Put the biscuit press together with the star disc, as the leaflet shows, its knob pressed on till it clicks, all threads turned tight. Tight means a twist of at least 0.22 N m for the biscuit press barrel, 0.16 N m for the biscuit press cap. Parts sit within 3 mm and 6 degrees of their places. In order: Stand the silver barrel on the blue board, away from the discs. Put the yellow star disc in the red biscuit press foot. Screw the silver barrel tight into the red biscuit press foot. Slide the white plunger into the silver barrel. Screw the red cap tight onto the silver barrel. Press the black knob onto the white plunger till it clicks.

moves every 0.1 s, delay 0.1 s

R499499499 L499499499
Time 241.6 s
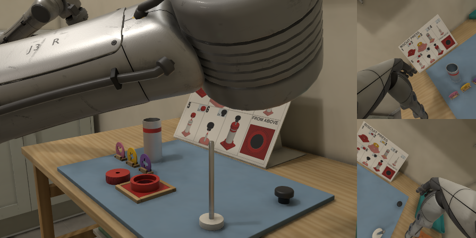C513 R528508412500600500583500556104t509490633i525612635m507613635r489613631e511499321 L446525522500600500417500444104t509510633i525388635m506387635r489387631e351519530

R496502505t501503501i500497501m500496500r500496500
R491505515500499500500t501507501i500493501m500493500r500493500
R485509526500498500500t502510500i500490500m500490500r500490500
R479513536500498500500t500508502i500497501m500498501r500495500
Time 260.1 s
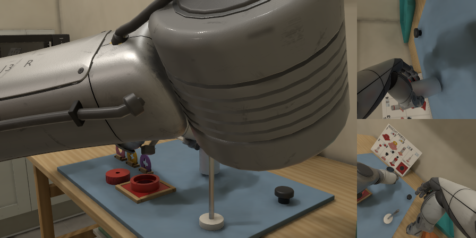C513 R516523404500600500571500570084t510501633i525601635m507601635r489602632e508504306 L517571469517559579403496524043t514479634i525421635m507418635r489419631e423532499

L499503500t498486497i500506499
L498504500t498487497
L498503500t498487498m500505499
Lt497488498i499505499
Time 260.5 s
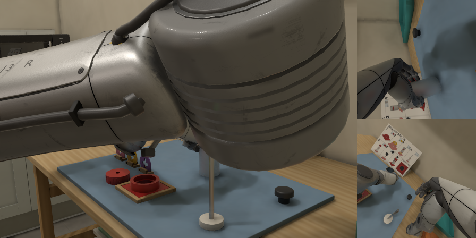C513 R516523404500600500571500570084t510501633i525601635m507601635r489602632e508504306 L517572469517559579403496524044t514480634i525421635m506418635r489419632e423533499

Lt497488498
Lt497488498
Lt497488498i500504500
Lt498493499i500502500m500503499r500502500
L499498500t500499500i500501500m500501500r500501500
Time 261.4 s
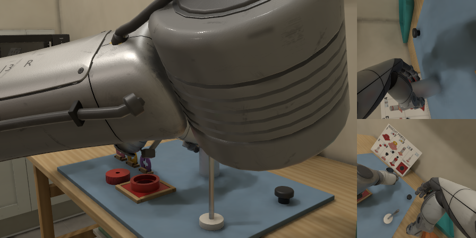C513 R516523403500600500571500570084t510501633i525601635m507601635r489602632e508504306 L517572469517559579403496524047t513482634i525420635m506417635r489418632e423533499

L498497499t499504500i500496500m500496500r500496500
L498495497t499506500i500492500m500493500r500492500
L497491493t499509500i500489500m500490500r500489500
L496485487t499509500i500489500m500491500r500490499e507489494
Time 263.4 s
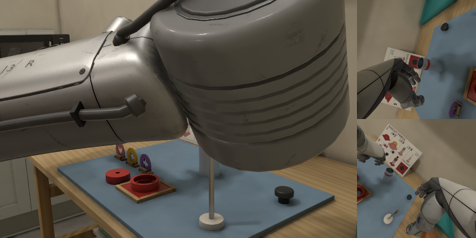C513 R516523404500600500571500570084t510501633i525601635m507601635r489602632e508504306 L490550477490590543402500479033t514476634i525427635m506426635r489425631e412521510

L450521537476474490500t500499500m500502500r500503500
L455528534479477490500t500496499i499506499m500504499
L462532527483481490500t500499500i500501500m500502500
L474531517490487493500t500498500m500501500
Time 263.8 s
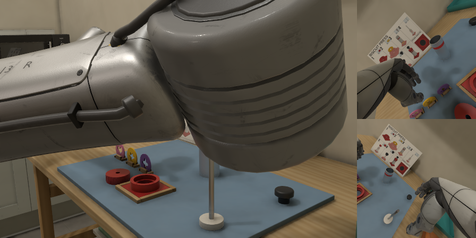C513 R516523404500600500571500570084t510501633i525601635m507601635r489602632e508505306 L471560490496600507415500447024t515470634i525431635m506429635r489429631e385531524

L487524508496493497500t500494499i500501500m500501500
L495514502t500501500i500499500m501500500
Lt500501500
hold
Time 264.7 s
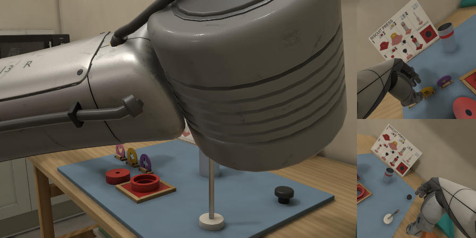C513 R516523404500600500571500570084t510501633i525601635m507601635r489602632e508505306 L466569493500600499421500439023t515469634i525430635m506430635r489429631e373539527

L502513498500501500500i500504500
L500514499t500497500i500504500m500505500r500505500
L499511500t500497500i500504500m500505500r500505500
L499508500i500504500m500505500r500505500
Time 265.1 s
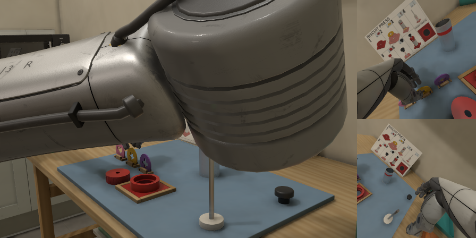C513 R516523404500600500571500570084t510501633i525601635m507601635r489602632e508505306 L467574492500600499420500440014t516465634i525434635m506435635r489434631e373542526

L499505500t500497500i500505500m500505500r500505500
Lt500497500i500505500m500505500r500505500
Lt500497501i500505500m500505500r500505500
Lt500497501i500505500r500504500
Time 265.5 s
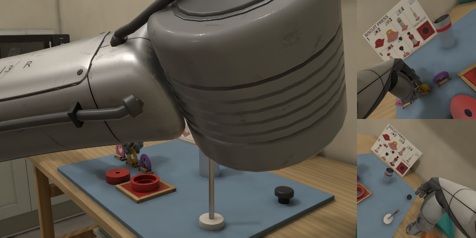C513 R516523404500600500571500570084t510501633i525601635m507601635r489602632e508505306 L467577492500600499420500440005t516462634i525440635m506442635r489441631e373544526

Lt501496500i500504500
Lt500497499i499501499r500503500
Lt501493497i499502498m500503498r500504500
Lt501489496i499504498m500504498
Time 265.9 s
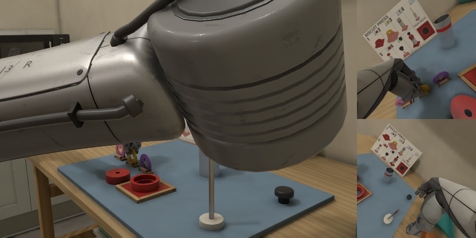C513 R516523404500600500571500570084t510501633i525601635m507601635r489602632e508505306 L467577492500600499420500440001t517460635i525444636m507444636r489445631e373544526

Lt501489496i499505498
Lt501490497r500501500
Lt500490497i499505498m499505498
L499499499t500490497
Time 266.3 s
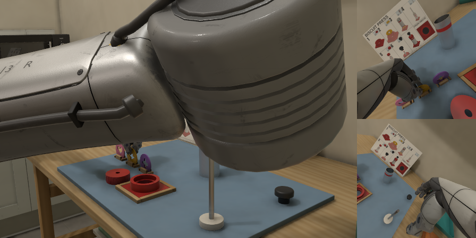C513 R516523404500600500571500570084t510501633i525601635m507601635r489602632e508505306 L467577492500600499420500440000t517459634i525444635m507444636r489448631e373544526

Lt500490497
Lt500490497
Lt500490497
Lt500490497
L499497499t500490496
L500486499t500490496
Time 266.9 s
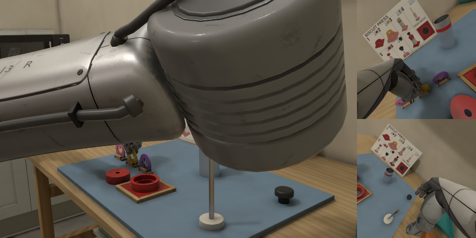C513 R516523404500600500571500570084t510501633i525601635m507601635r489602632e508505306 L467577492500600500420500440000t517459634i525444635m506444636r489449631e373544526

L501473496499500501500t500490496e510481501
L506463485495502507500t500490497
L513460472490504514500t500490497
L520470458486505521500t500490497e556461485
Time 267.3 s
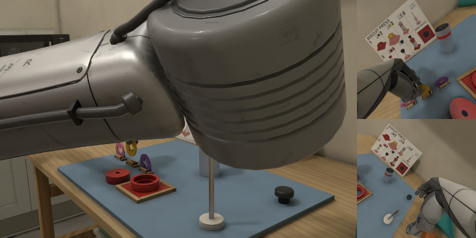C513 R516523404500600500571500570084t510501633i525601635m507601635r489602632e508504306 L468567490496600496420495441000t517459634i525444635m506444636r489449631e378537526

Re501502502 L523482449484506525500t500490497e560455478
L524496446483507527500t499490497e561466471
Re500499501 L523507447483507527500t499490497e558476465
L519521454485505523500t499490497e550494465
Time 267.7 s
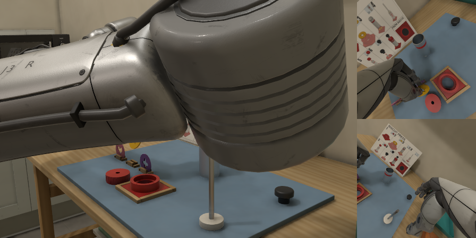C513 R516523404500600500571500570084t510501633i525601635m507601635r489602632e508504306 L476559469461589477424455453000t517459634i525444635m506444636r489449631e402521517

L515529464489504518500t499490497e539511469
L508528479494503510500t499490497
L502523492498501503500t499490497
L498514499t499490496m500505497
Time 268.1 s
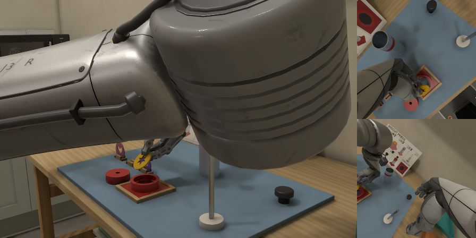C513 R517523403500600500571500570084t510501633i525601635m507601635r489602632e508504306 L482569453436570467438428468000t517459634i525444635m506444636r489449631e419522504

L498505500t499490496
L499501500t499490497
L499500500500500500500t499490497
Lt499490497
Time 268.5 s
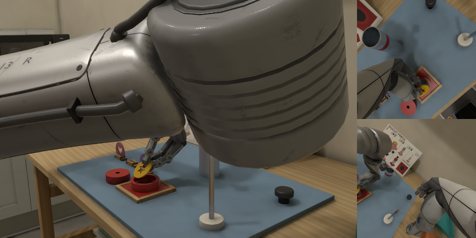C513 R516523404500600500571500570084t510501633i525601635m507601635r489602632e508504306 L482573452436570467438428468000t517459634i525444635m506445635r489449631e419524504

Lt499490497
Lt499490497
Lt498490497i499504499
L499501500t498490497
L500504500499500501500t498490497
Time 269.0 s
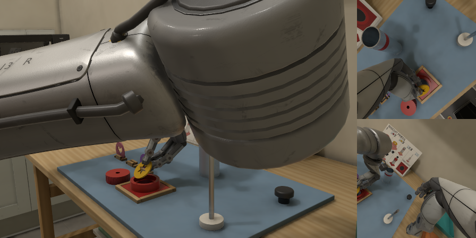C513 R516523403500600500571500570084t510501633i525601635m507601635r489602632e508504306 L482573452436569467438428468000t517459634i525443635m506445635r489449631e419524504

L500506500t498490497i499505498
L498507500t498490497
L497507500t498490497
L497506499t498490497
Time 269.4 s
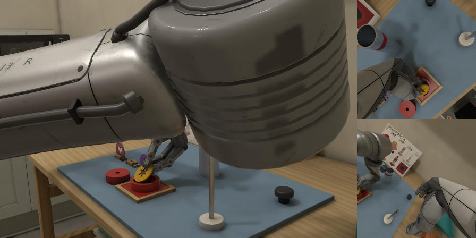C513 R516523403500600500571500570084t510501633i525601635m507601635r489602632e508504306 L482575452435568466439427468000t517459634i525443635m506445635r489449631e420526503

L498503499t498490496
Lt498490496
Lt498490496
Lt498490497
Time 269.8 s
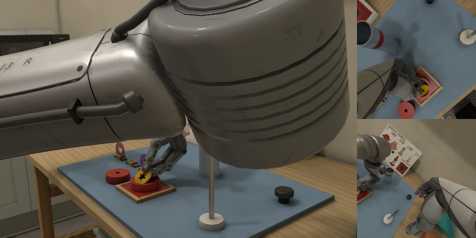C513 R516523404500600500571500570084t510501633i525601635m507601635r489602632e508504306 L482577452435569466439427468000t517459634i525443635m506445635r489449631e419527503

Lt498490497
Lt499495499i500502499m500502499
L498498500t500500499i500499500m500501500
R499501506 L497497500t500501500m500499500r500499500
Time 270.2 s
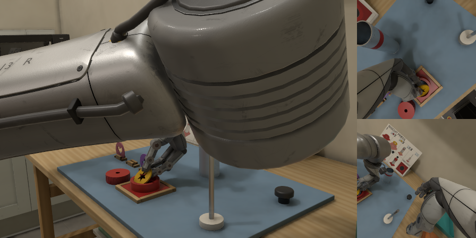C513 R516523403500600500571500570084t510501633i525601635m507601635r489602632e508504306 L482577452435569466439427468000t517459634i525443635m507444635r489449631e419527503

R499504517 L496497499
R499507530 L496497499501500497500t500501500i500499500m500499500r500498500
R499510541 L494495498504500492500i500498500m500498500r500498500
R499513547 L493495498508500486500t499505500i500494500m500494500r500494500
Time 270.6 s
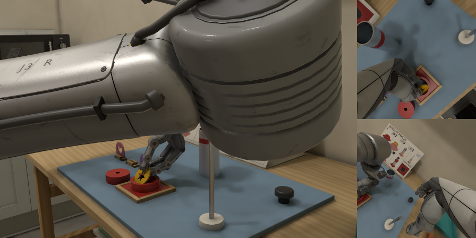C513 R517526412499600499571501570084t510501633i525601635m507601635r489602632e511505312 L481576451438571467437430467003t517461634i525442635m507443635r489447631e419527504

R499514550 L492496497511500479500t499505500i500493500m500492500r500491500
R499515551 L492498497513500474500t499504500m500493500r500490500
R499515551 L492499497514500473500t500501500r500491500
R499516551 L495499497513500475500t500499500r500495500
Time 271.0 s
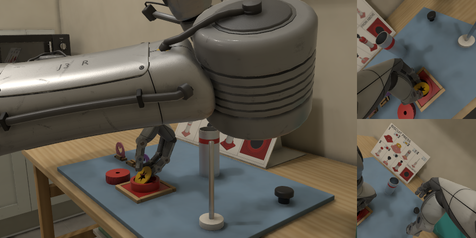C513 R517532434499600499571501570084t510501633i525602635m507601635r489602632e514508332 L480576451464592482419460458015t516466634i525435635m507435635r489437631e412525510

R500517550 L498499499511500478500
R500519549 L502499501508500484500
R500520549 L505497504505500489500
R500521546e492514543 L504491506503500494500
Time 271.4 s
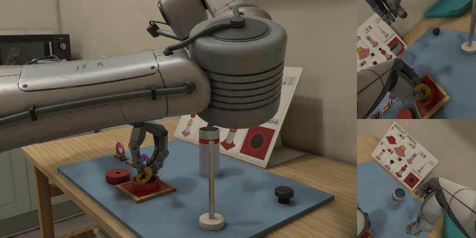C513 R517540455499600499571502570084t510501633i525602635m507601635r489602632e514510352 L481575451492600496412491454014t516465634i525434635m507434635r489434631e408528513

R500521541e491515538 L500482506e496488503
R500520532 L493473511500502500500
R499517520 L486466519500505499500
R499512509 L479465527500506499500
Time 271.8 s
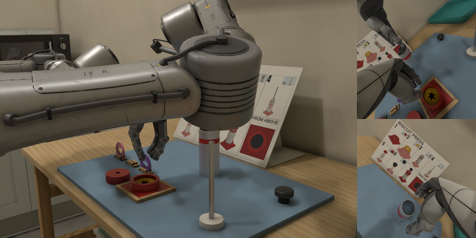C513 R518549471499600499571502570084t510501633i525602635m507601635r489602632e510515368 L480567456496600498410495456014t516465634i525434635m507434635r489434631e405524515

R499505503 L477465532501506500500
L476466534501507500500
L476468534500508499500
L475469535500508499500e449480513
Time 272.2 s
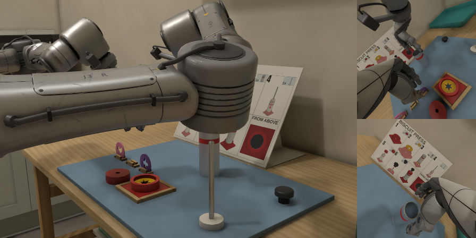C513 R518552473500600499571501570084t510501633i525602635m507601635r489602632e510517370 L471552470497600499406497465014t516465634i525434635m507434635r489434631e387515524

L475470536500507500500
L475470536500507500500
L475471536500507500500
L475471536501508499500
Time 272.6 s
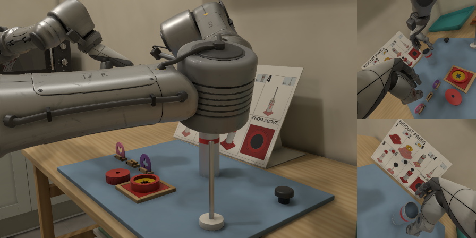C513 R518552473500600500571500570084t510501633i525602635m507601635r489602632e510517369 L460540486498600499403498476014t516465634i525434635m507434635r489434631e365507528

L475472536501508499500
L475473535500507500500
L477475532500506500500
L481479527500506499500
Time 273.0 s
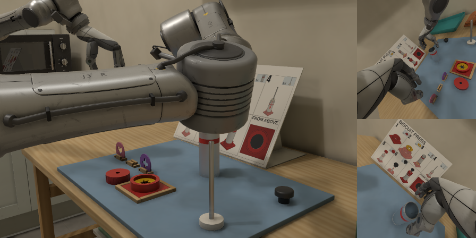C513 R517552473500600500571500570084t510501633i525602635m507601635r489602632e510517369 L448527503500600499401500488014t516465634i525434635m507434635r489434631e341500527

L486485519500504500500
L491491511501502500500
L497495504501501500500
hold
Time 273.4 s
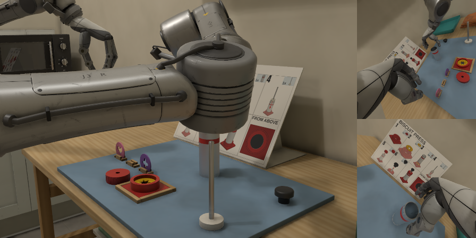C513 R518552473500600500571500570084t510501633i525602635m507601635r489602632e510517369 L444523509500600500400500492014t516465634i525434635m507434635r489434631e336498525

L500499498
hold
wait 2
L500499497
hold
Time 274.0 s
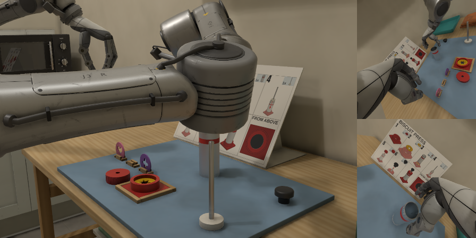C513 R518552473500600499571500570084t510501633i525602635m507601635r489602632e510517369 L444523509500600500400500493014t516465634i525434635m507434635r489434631e335498525

hold
L500499498
hold
R500501498t501504500i500498500m500498500r500499500
R501508497t501507500i500494500m500495500r500495500
R502515497t502510501i500491500m500492500r500492500
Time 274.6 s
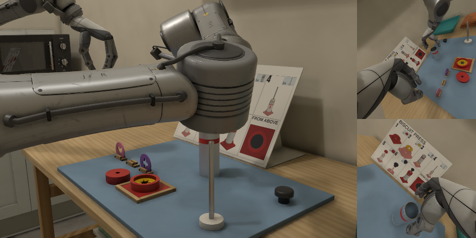C513 R518552473500600499571500570084t511501633i525601635m507601635r489602632e510517369 L444523509500600500400500493014t516465634i525434635m507434635r489434631e336498526

R501519497t502511501i500490500m500490500r500490500
R500519498t502511500i500490500m500489500r500489500
R499515499t502510500i500489500m500489500r500489500
R499509499t501509500i500489500m500489500r500489500
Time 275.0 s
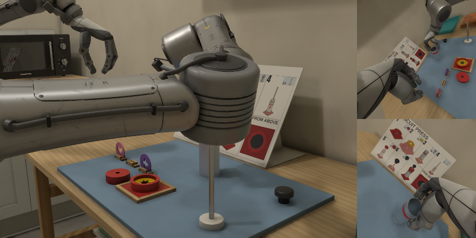C513 R518560472500600499571501570060t513514634i525590635m507590635r489591631e510521368 L445523509500600500400500493014t516465634i525434635m507434635r489434631e336498525

Rt501509500i500489500m500489500r500489500
R500500498t500502500i500499500m500500499r500495500
Rt501513498i499494499m500499499
Rt502525494i498489497m500497498
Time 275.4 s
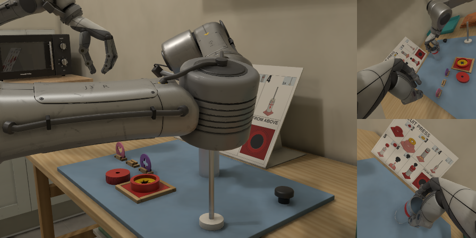C513 R518562472500600500571500570046t513518634i525581636m507581636r489578632e510522368 L444523509500600500400500493014t516465634i525434635m507434635r489434631e336498525

R499498499t502527493i498486497m500494498
R497488498t502528493i499482496m500489498
R492477495t502526493i499480496r500496500
R480471487t502526493
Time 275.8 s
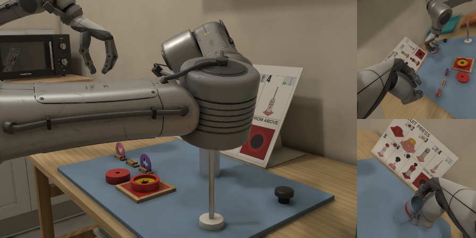C513 R518561472500600499571501570044t514522634i525583635m507583635r489579632e510522368 L445523509500600500400500493014t516465634i525434635m507434635r489434631e336498526

R466472480t502527493r500497500e502489493
R458476476t502527493i497482496
R454482474500500500500t502527493
R452489473t502527492
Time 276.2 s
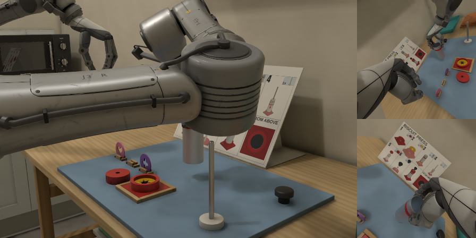C513 R505550465500600500571500570044t514522634i526581635m507582635r489575632e511516365 L444523509500600500400500493014t516465634i525434635m507434635r489434631e336498525

R451495473t502527492
R455502474t502527493e500502501
R461508477t502527493
R474513485t502527493
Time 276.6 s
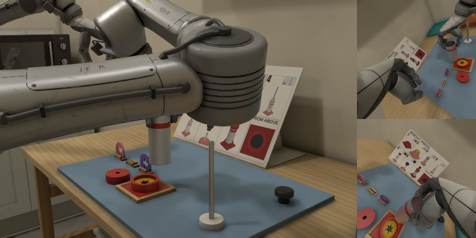C513 R485548455501600501572499570044t514522634i525582635m507582635r489575632e511513363 L444523509500600500400500493014t516465634i525434635m507434635r489434631e336498526

R487514492t502527493
R495510497t502527493
R498505498t502527493
Rt502527493
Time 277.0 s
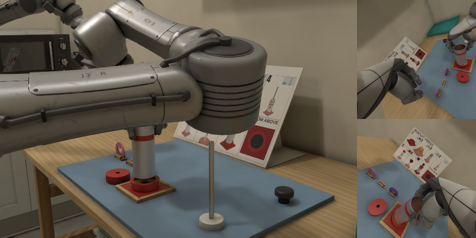C513 R478553451500600500572500570044t514522634i525582635m507582635r489575632e511516364 L445523509500600500400500493014t516465634i525434635m507434635r489434631e336498526

Rt502527493
Rt502527493
Rt501527493
Rt501527493
R501500497t501527493
R503502496t501527493
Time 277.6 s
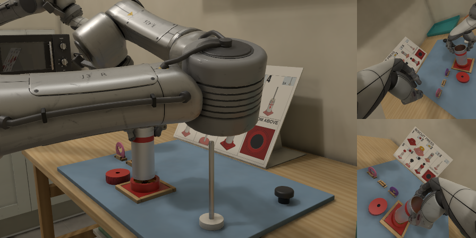C513 R478554451500600500572500570044t514521634i525582635m507582635r489575632e511516364 L444523509500600500400500493014t516465634i525434635m507434635r489434631e336498526

R502505496t501527493
R500505498t501527493
R499502499500501500500t501527493
R499500499500503500500t501527493
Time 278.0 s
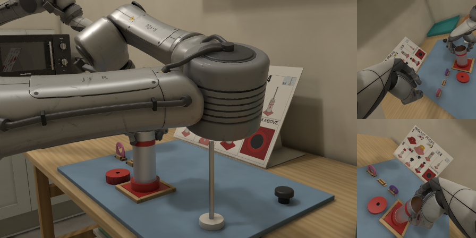C513 R479556450500600500572500570044t514521634i525582635m507582635r489575632e512517362 L444523509500600500400500493014t516465634i525434635m507434635r489434631e336498526

R499500499500509500500t501527493
R499500499500518500500t501527493e495487515
R499500499500533500500t501527493e488464528 Le501499500
R499500499499547500500t501527493e479448538
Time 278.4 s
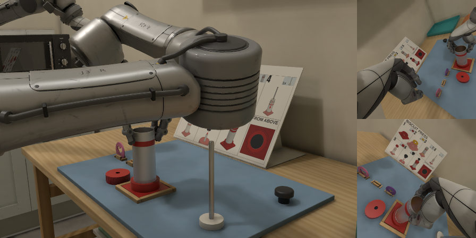C513 R479556450500600500584500554044t514522634i525582635m507582635r489575632e511515366 L445523509500600500400500493014t516465634i525434635m507434635r489434631e336498526

R499500499499554500500t501527493e471445543
R499500499499555500500t501527493e467451541
R500500499499555500500t501527493e464457538
R500500499499554500500t501527493e464464534
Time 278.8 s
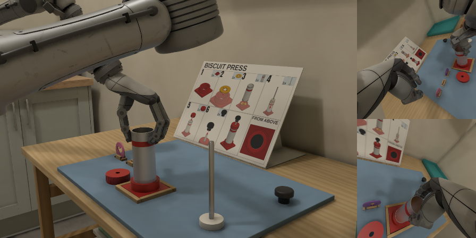C513 R478556450499600500598500479044t514522634i525582635m507582635r489575632e500493382 L444523509500600500400500493014t516465634i525434635m507434635r489434631e336498525

R500500499500554500500t501527493e466471529
R500500498500555500500t501527493e468477525
R500499499500555500500t501527493e477489520
R501499499500554500500t501527493
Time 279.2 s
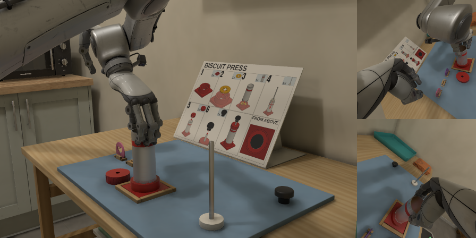C513 R479556450500600500552500414044t514521634i525581635m507582635r489575632e485479394 L444523509500600500400500493014t516465634i525434635m507434635r489434631e336498525

R501500499501554500500t501527493
R501501498501554501500t501527493e513521498
R500500498500554501500t501527493
R500500498500554501500t501527493
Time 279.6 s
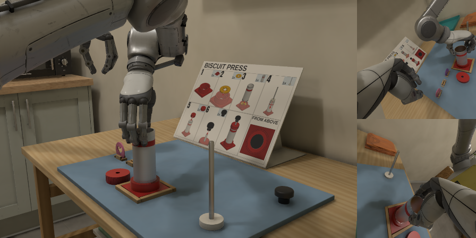C513 R479556451500600500473500404044t514521634i525582635m507582635r489575632e486483396 L445523509500600500400500493014t516465634i525434635m507434635r489434631e336498525

R500500497501554501500t500527493
R500500497501555501500t500527493
R500500497501555501500t500527493e524499461
R500500498501555500500t500527493
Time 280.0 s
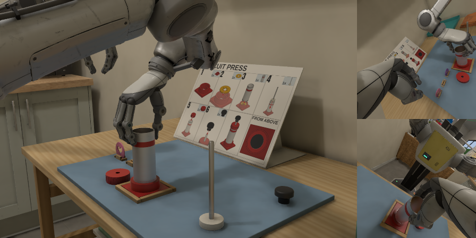C513 R479556450500600499412500453044t514522634i525582635m507582635r489575632e495487386 L445523509500600500400500493014t516465634i525434635m507434635r489434631e336498525

R500500498501555500500t500527493m500490497
R499500497502555501500t500527493
R499500497502555500500t500527493
R499499497502551500500t500527493e502479460
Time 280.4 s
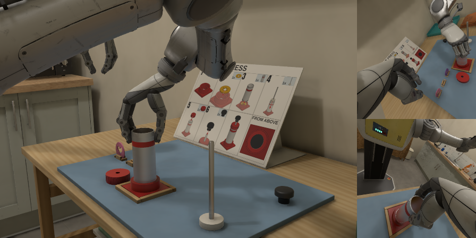C513 R479557450500600499405501532044t514521634i525582635m507581635r489575632e502482367 L444523509500600500400500493014t516465634i525434635m507434635r489434631e336497525

R499499498502532500500t500527493
Rt500527493
Rt500527493
Rt500527493
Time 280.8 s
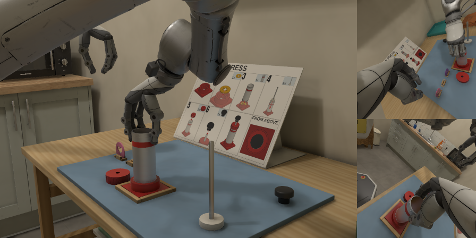C513 R479557450500600500425500566044t514521634i525581635m507581635r489575632e503476356 L444523509500600500400500493014t516465634i525434635m507434635r489434631e336497525

Rt500521496i499487498m500493499
R499500498501498500500t500507499i500495500m500497500
R499500499500496500500t500499500i500501500m500501500
R500499499500491500500r500501500
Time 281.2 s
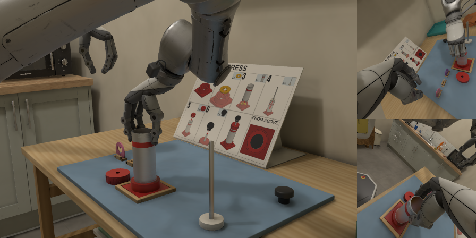C513 R479557450500600500423500564045t514520634i526582636m507582636r489575632e503476356 L444523509500600500400500493014t516465634i525434635m507434635r489434631e336497525

R500500499500483500500r500502500
R500500499500467500500t500500499i500501500m500501500
R499500499500453500500t500498500i500503500m500503500r500504500
R499499500500447500500t499493500i500507500m500507500r500508500
